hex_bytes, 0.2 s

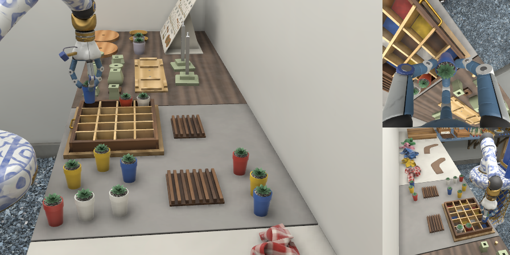R -323 519 1366, -1 100 -1, -41 1 91, 39, tips 0 -28 146, 24 14 146, -23 13 146. Base. Camera 639, 1 44 90, 100 -2 0

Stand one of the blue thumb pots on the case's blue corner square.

7DD886848800800800D4A800800800800800800800800800800800800
